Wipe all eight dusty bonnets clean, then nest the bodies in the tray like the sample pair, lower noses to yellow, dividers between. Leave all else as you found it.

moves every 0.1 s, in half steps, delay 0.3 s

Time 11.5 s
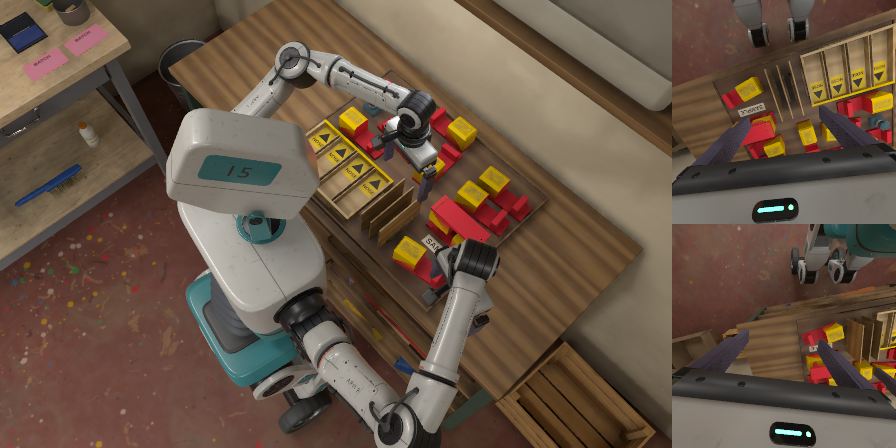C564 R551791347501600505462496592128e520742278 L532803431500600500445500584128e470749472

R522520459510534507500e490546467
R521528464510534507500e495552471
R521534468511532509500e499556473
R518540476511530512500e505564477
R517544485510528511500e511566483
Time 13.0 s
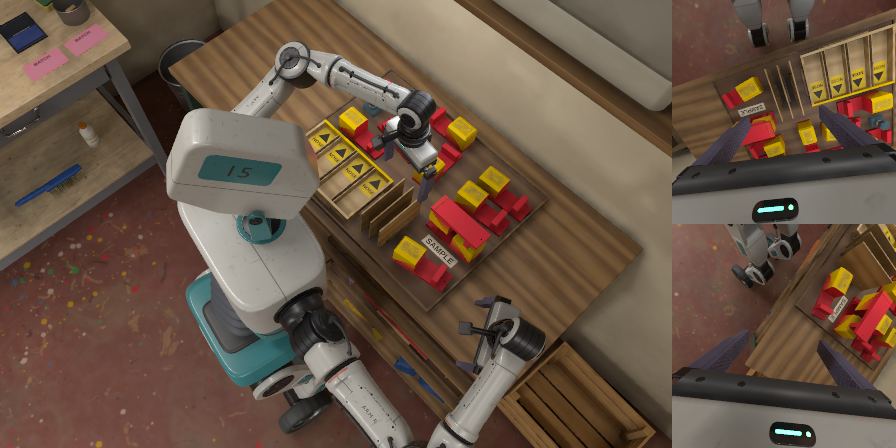C564 R565818340487595529535478591128e529785268 L532803431500600500445500584128e470749472

R510510540486504496500e539494540
R509506537486504496500e534486539 Le498498499
R510502533487504494500e529482536 Le497498498
R511498527487504491500e525482535
R510496521487504491500e521480533
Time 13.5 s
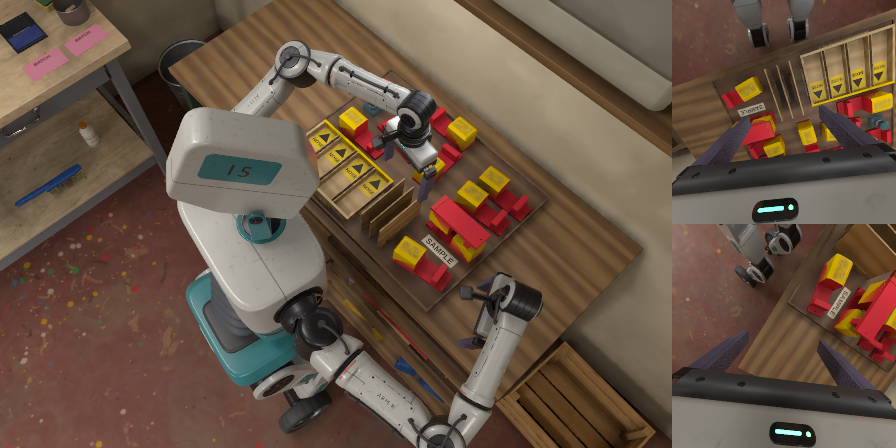C564 R568822352487598518540489591128e540787279 L532803431500600500445500584128e470748472

R510496518488504492500e518476531
R510496514488504492500e514480523
R510494511491504492500e510480518
R507494507493502493500e506480513
R506496506494502494500
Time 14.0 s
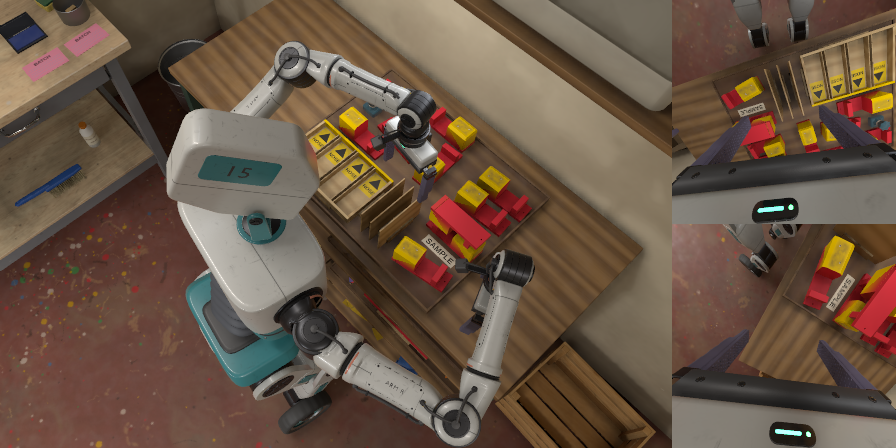C564 R571822358495600505543497590128e547781289 L532803431500600500445500584128e470748472

R505496503
hold
hold
L499502504501500498460
L495514533503498495460
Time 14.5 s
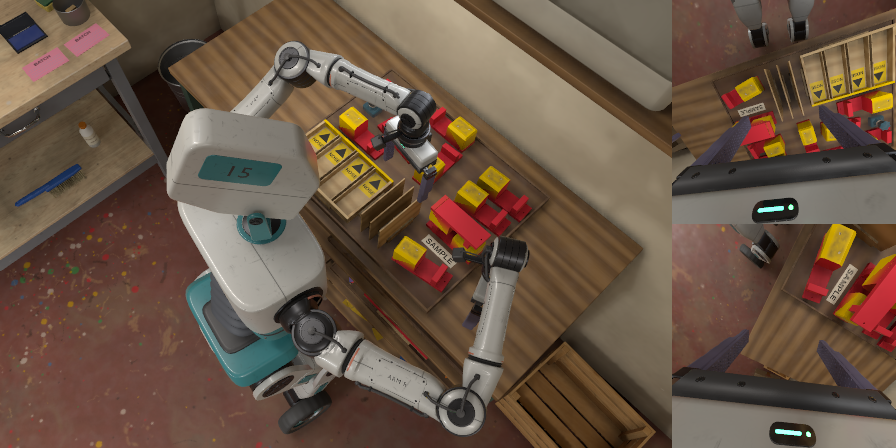C564 R572820360500600500545500589128e549778293 L532803431500600500445500584128e470748472

L491526568509496489460
L488536592512496486500
L487540601513496484500
L487540604513496484460
L487538604514494483462
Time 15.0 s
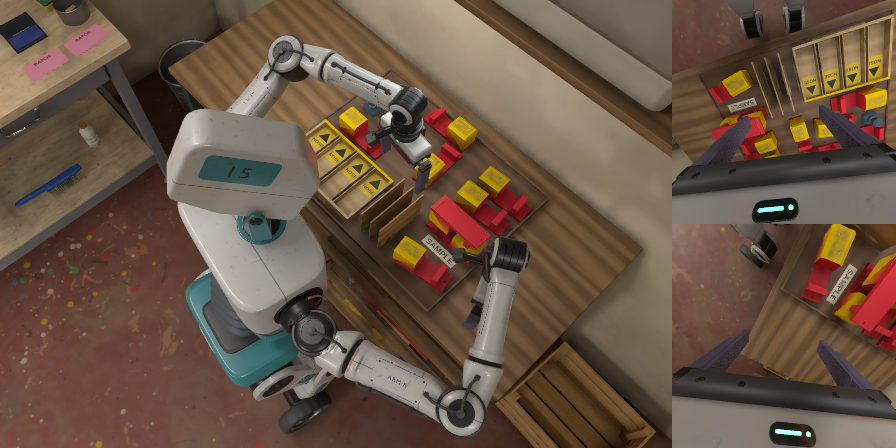C564 R572820360500600500545500589128e549778293 L530807441506600505444499583125e466749477

L487538604514494483500
L484540604514494483500e434522546
L484540604515496484500e433522540
L487538604515496484500e435528537
L487538604513494484500e438534533
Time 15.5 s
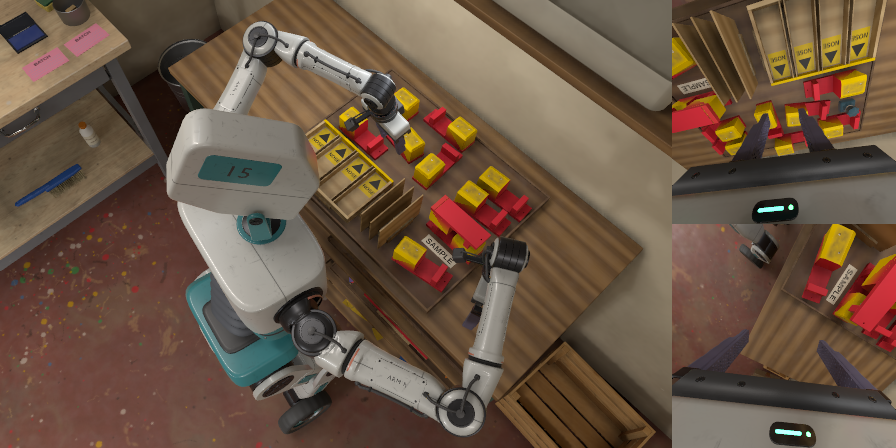C564 R572820360500600500545500589128e549778293 L527818469521596517440499580054e449755494

L485538603513494484500e435534529
L484538604514494483500e437534523
L484536604514496483500
L485538603514496483500
L487536601514494483500
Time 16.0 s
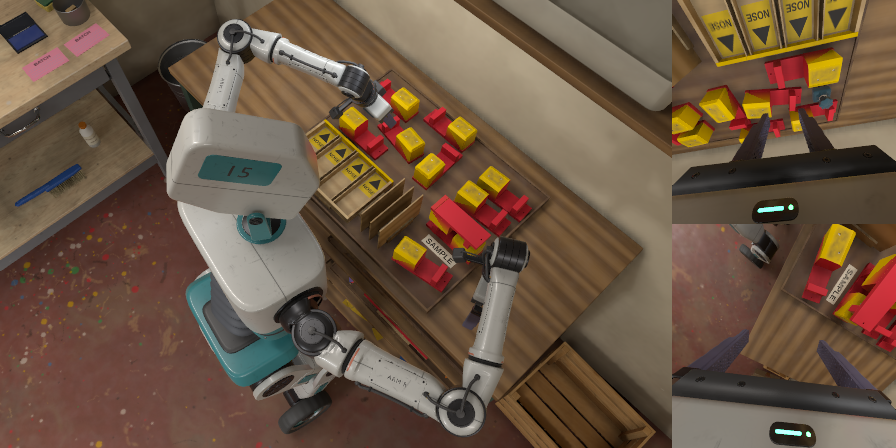C564 R572820360500600500545500589128e549777293 L523829498534589530436499577054e431764504

L486534594514494485500
L488528581510496488500
L493516548507498493500e480510501
hold
hold
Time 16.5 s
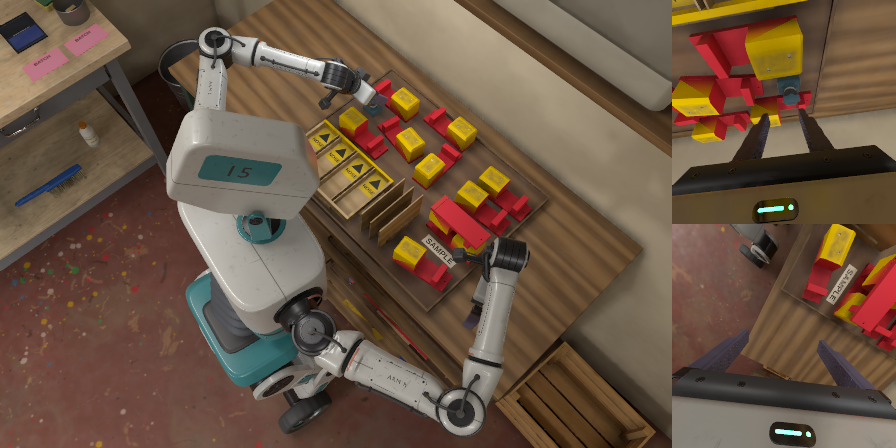C564 R572820360500600500545500589128e549778293 L519839525545579542432500574054e416774508

hold
hold
hold
L501532498
L502562501498502499500
L501570503
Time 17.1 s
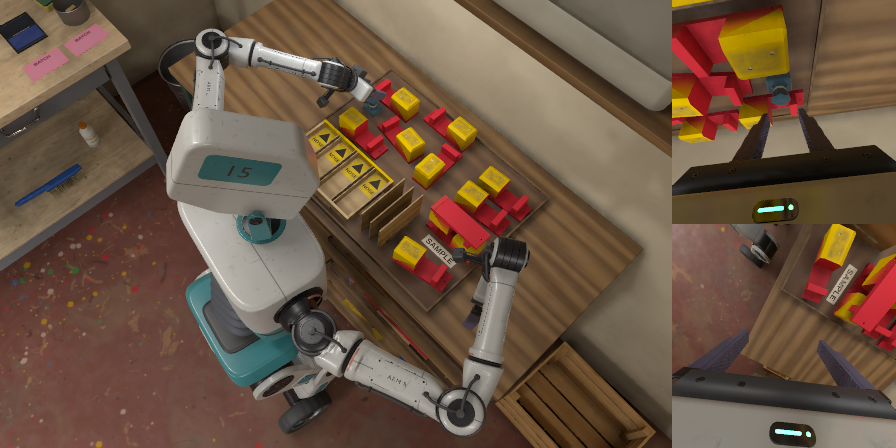C564 R572820360500600500545500589128e549778293 L518840529547577544432499573054e413775508

L500558500
L499534497
hold
L500500500
L500500500500500500470
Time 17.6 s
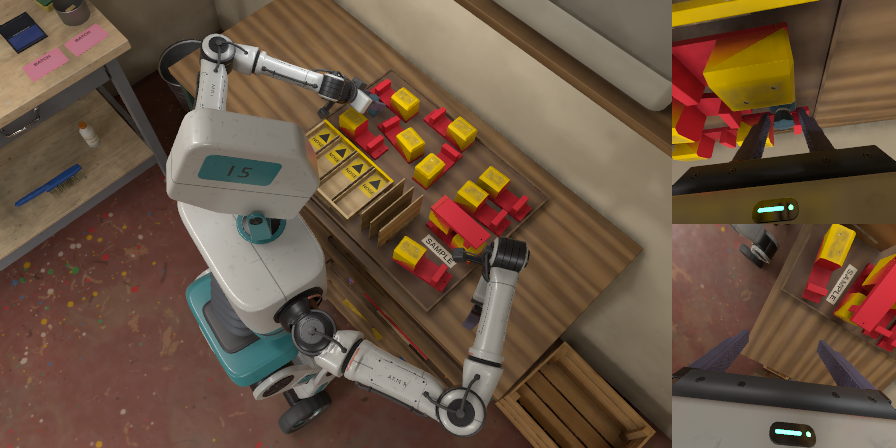C564 R572820360500600500545500589128e549778293 L518854528547577543433500574054e415780508

hold
hold
hold
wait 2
L500494500
L498462496500506500500e489482498
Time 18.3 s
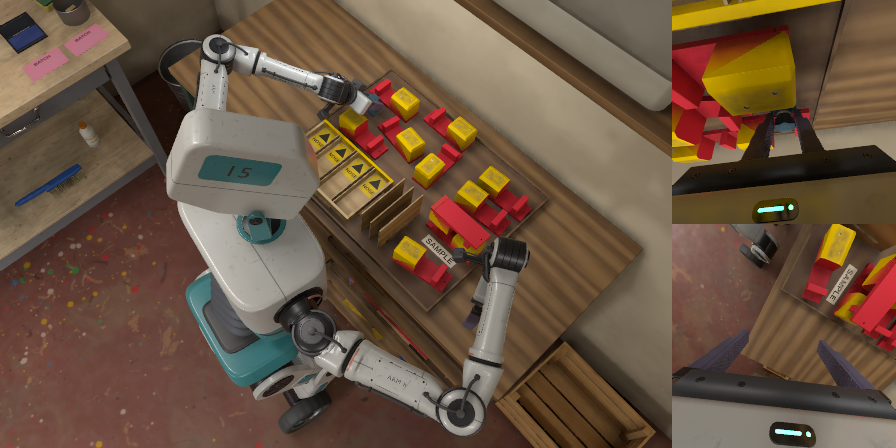C564 R572820360500600500545500589128e549778293 L519854528548577543433500574035e415781508

L495430490500512500500e473474497
L483416467500520500500e448476495
L470422444500526500500
L460434429500530500500
L458448425500530500500
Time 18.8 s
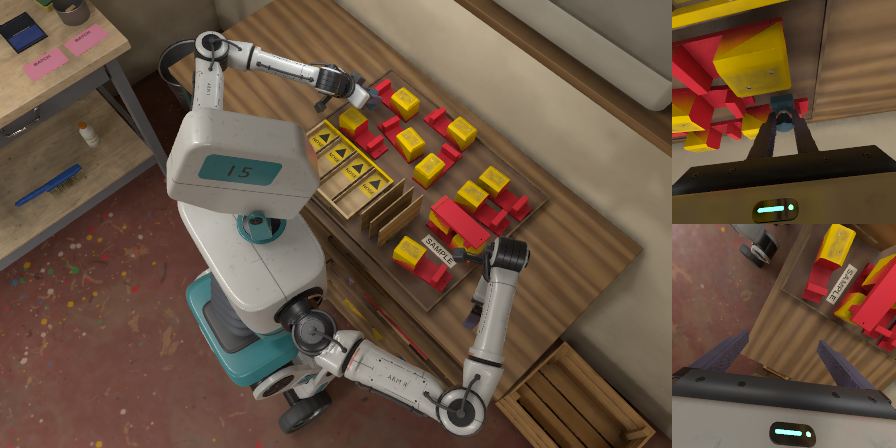C564 R572820360500600500545500589128e549777293 L518844526550576540437500578028e412778508

L463484435500526500500
L472520451499522502500
L485536471499514502500
L495534490
L500522500
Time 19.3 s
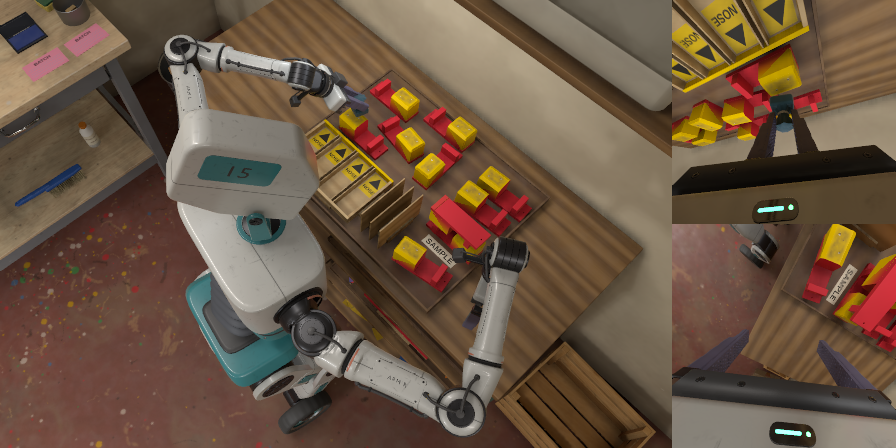C564 R572820360500600500545500589128e549778293 L508832509559576527459500591028e395778505

hold
hold
hold
L475504527
L460504543
L495504504
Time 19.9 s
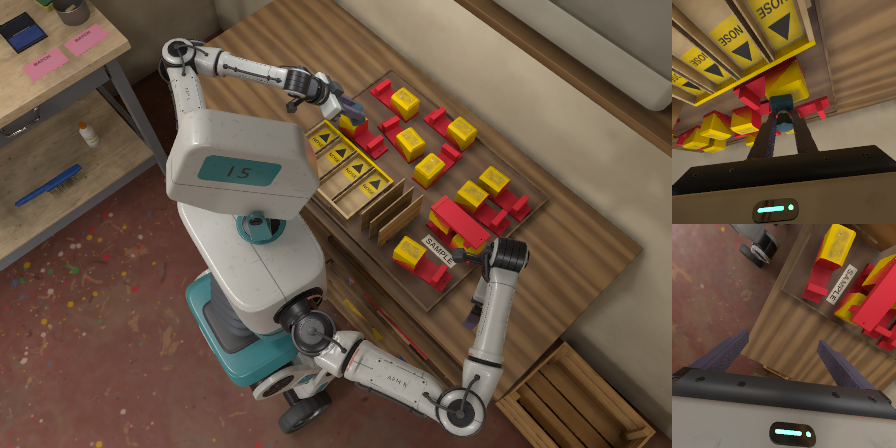C564 R572820360500600500545500589128e549778293 L506837507560576524463500593028e392780505

L538504460e554476516
L512504489
L467504536
L487504513
L532504466
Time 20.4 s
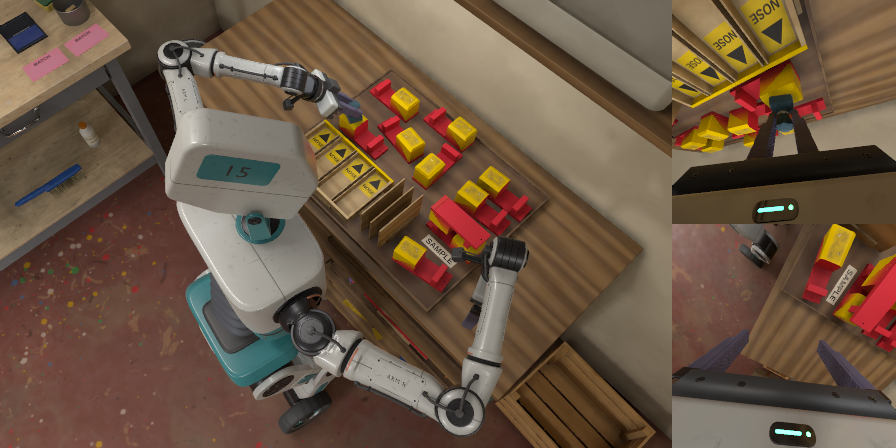C564 R572820360500600500545500589128e549777293 L506837507560576524463500593028e392780505

L512504489
L467504536
L483504515
L533502464e543480514
L560486448e575468520
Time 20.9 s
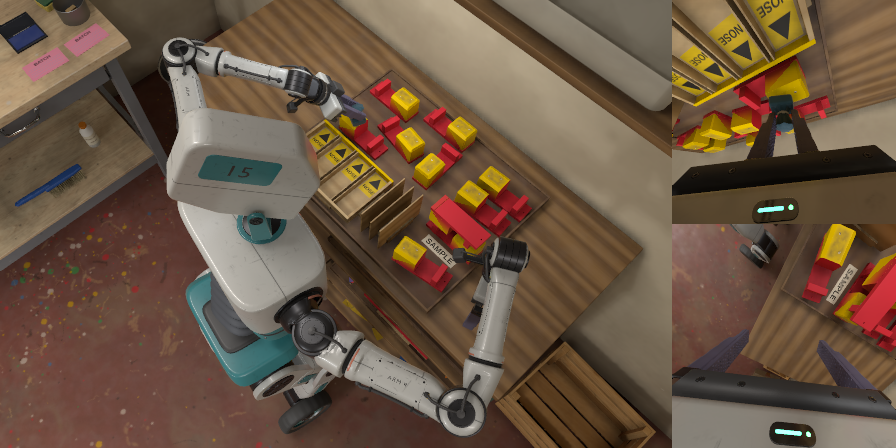C564 R573821360500600500545500589128e549777293 L506837507560577524463500593028e391780504

L559468464e569466514
L565470471e577462510
L578480465
L586490460
L586494460
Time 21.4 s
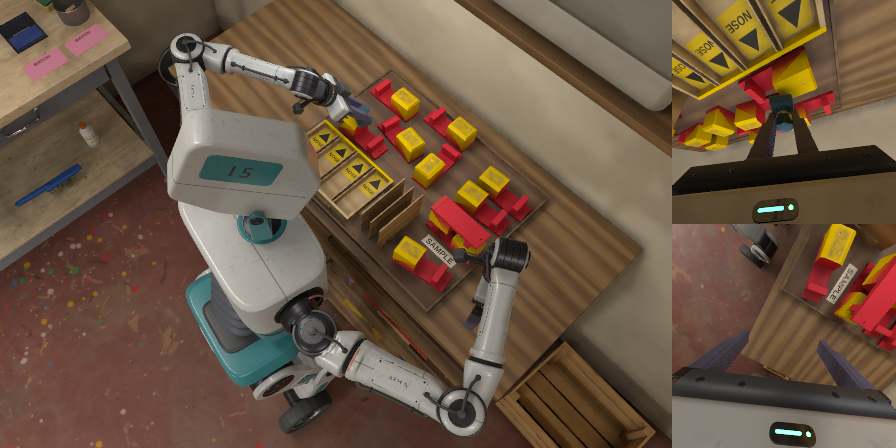C564 R573820360500600500545500589128e549777293 L512834503559577524463500593028e400776506

L586496460
L583500461
L572510466e579494482
L554520476e558500485
L528528487e532506492
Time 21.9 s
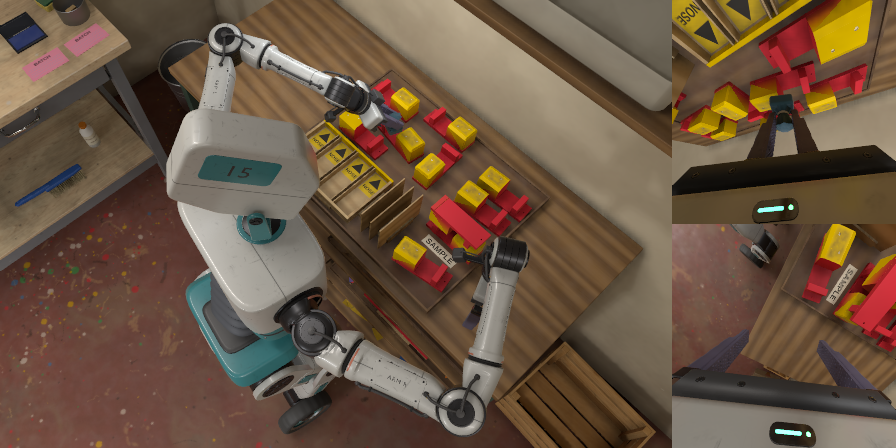C564 R572820360500600500545500589128e549778293 L535831493559577524463500593028e426769506

L504530501
L480518530
L470506545
L497504501
L531504453
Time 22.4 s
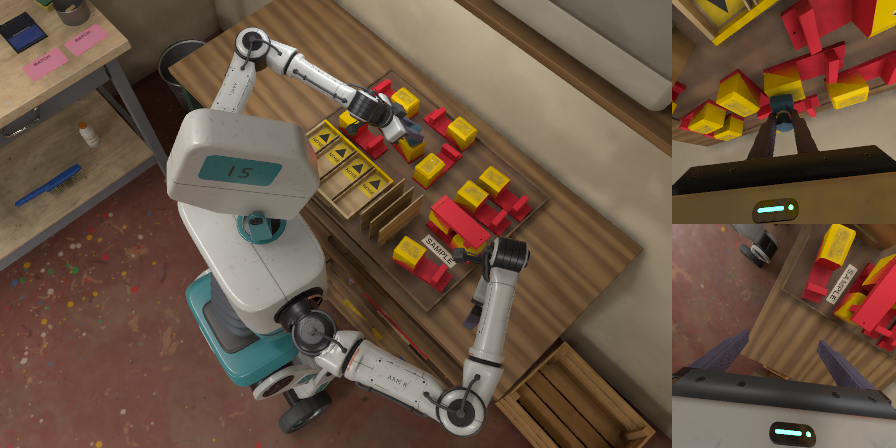C564 R572820360500600500545500589128e549778293 L546837488560577524463500593028e440770503

L510504485e512496496
L473504537e462498511
L490504512
L526504460500500500500
R504504498 L510504485
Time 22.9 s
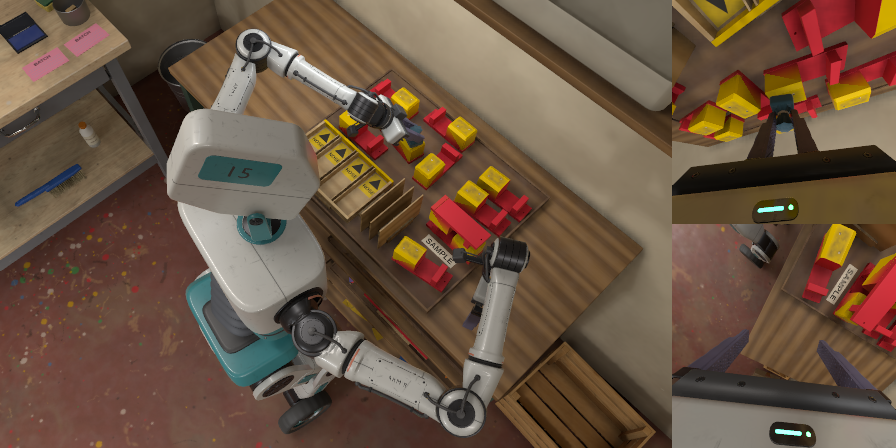C564 R573821359500600500545500589128e549778293 L546837488560576524463499593028e439771503

L474504540
L488504518
L526500457e544488483
L540482431
L529464440
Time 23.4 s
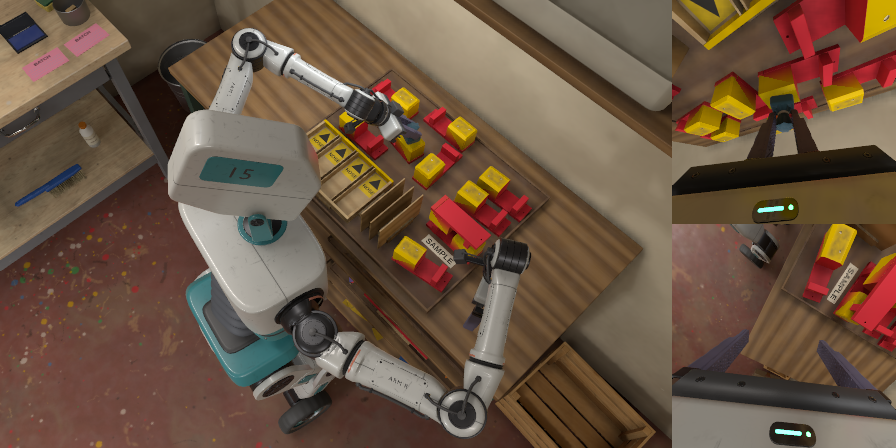C564 R573821359500600500545500589128e549778293 L544837492560576524463500593028e435771505

L524464434
L530482421
L531504427e557492468
L523518443e546498473
L510514471
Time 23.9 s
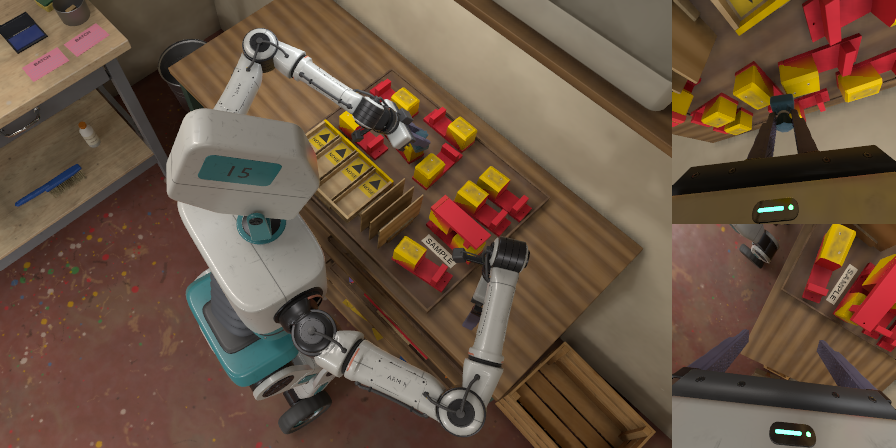C564 R572820360500600500545500589128e549778293 L550832478560576524463500593028e447767499

hold
L500502500
hold
L500502500
L500514500
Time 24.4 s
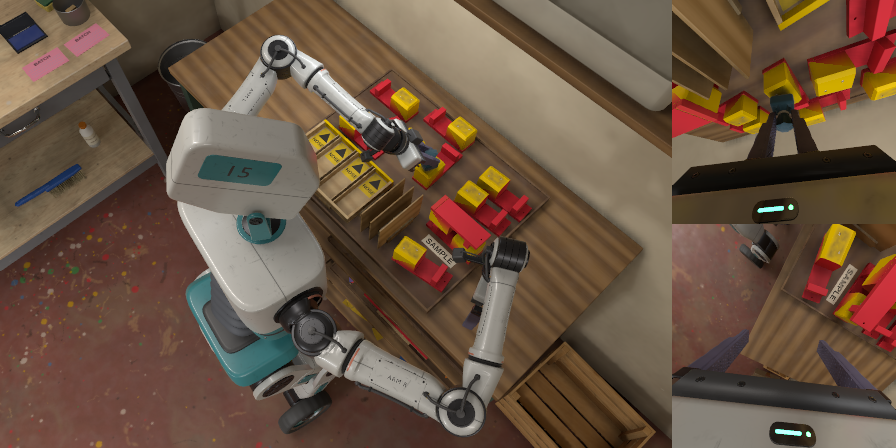C564 R572820360500600500545500589128e549777293 L555834466560576524463500593028e456767494

L504526505
L526520526
L540506538
L500504500e501498498
L459504461e492488502
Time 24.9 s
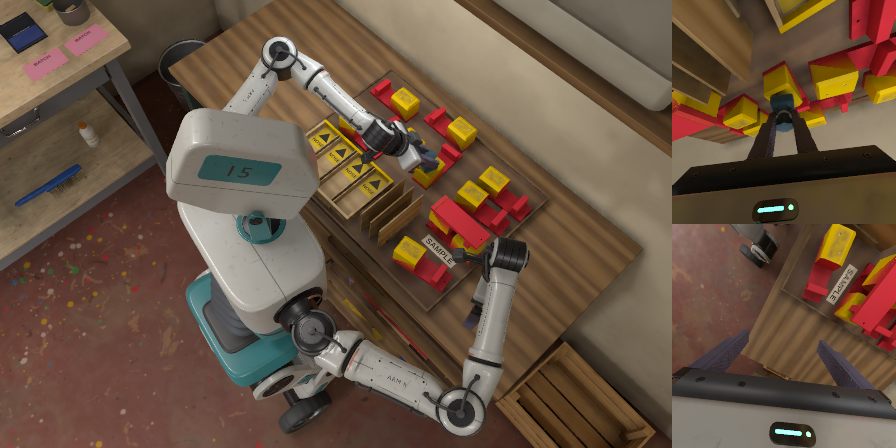C564 R572820360500600500545500589128e549777293 L556837466560576524463500593028e457768494

L486504488
L533504534
L511504509
L464504464
L486504488e501498498
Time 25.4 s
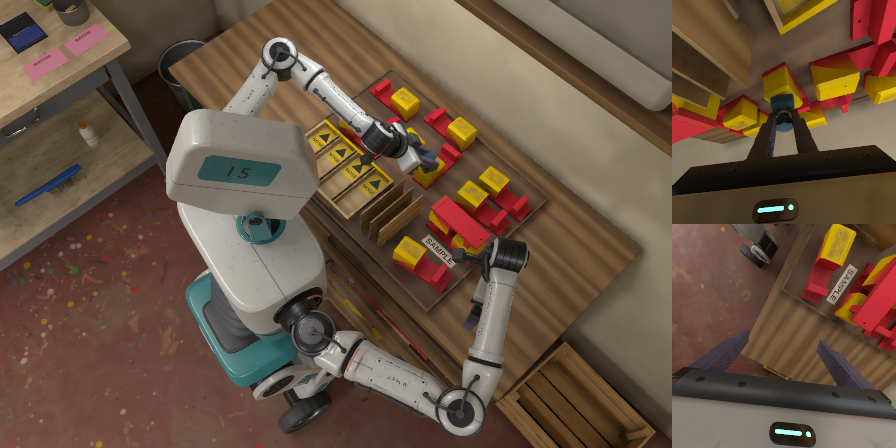C564 R572820360500600500545500589128e549778293 L556837467561576525463499593028e457769494

L535504535e508502495
L513504513e501496498
L464498464
L459466457500504500500
L481430474499508502500
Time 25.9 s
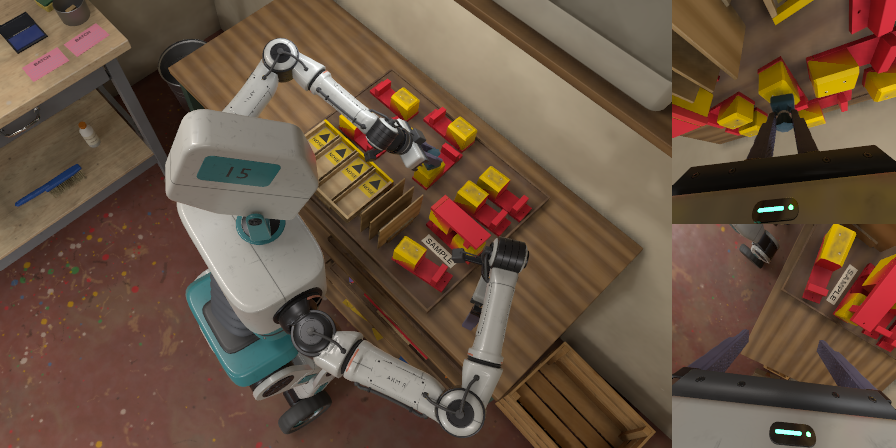C564 R572820360500600500545500589128e549778293 L560837470560576524463500593028e458769493

L488426456499520502500
L483442424500530500500
L476466405501534498500e495474492
L472486396500536500500
L472502393500536500500
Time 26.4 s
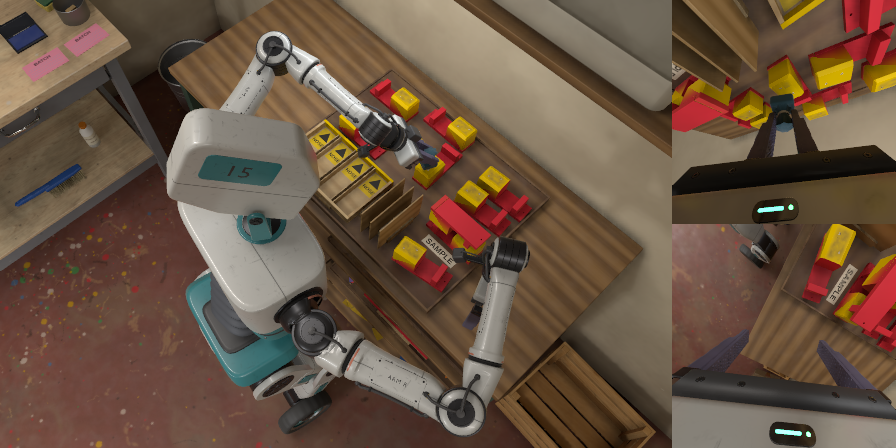C564 R572820360500600500545500589128e549778293 L553827461561577519470500595028e454763494

L473508392500536500500
L472512393500534500500
L471516395499534502500e526500481
L470522397497536501500e528504480
L472528400498536499500
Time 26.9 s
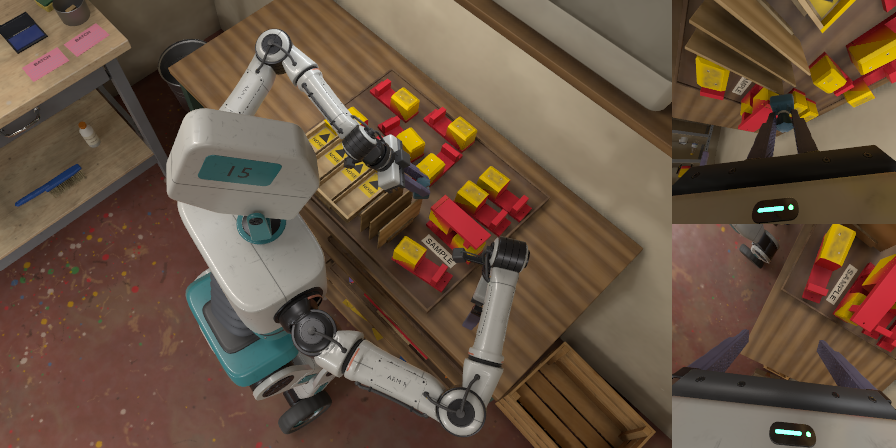C564 R572820360500600500545500589128e549778293 L546823433565576499502499600028e456760492

L478542421500530500500
L484552444500524500500
L493548471498514499500
L500536488
L528518480499502502500
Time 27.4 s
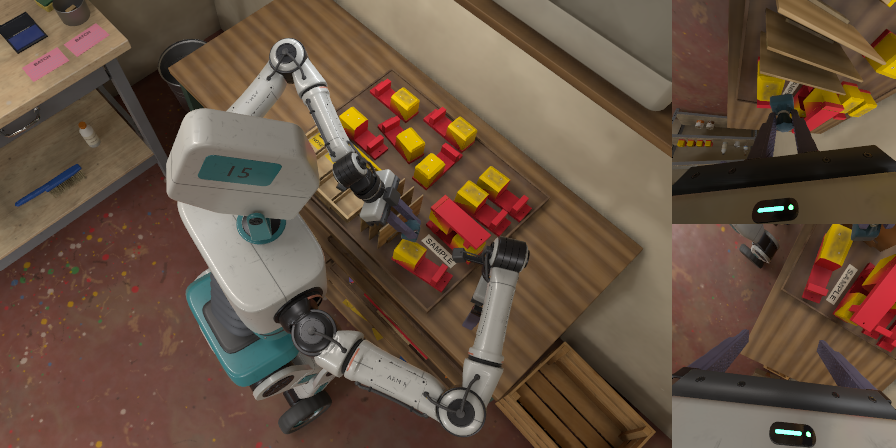C564 R572820360500600500545500589128e549778293 L539830407561577479533499594028e465763486

L544506469
L500504500e499492497
L454504534500498500500e463494535
L485504512e492500509
L537504472
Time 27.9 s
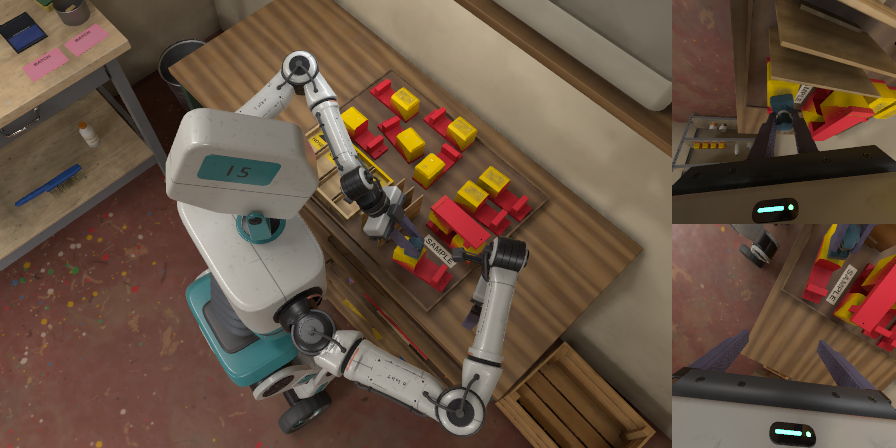C564 R572820360500600500545500589128e549778293 L543837399559577474540500592028e471768482

L511504490
L459504530
L487504513
L539504473e534496463
L516504487
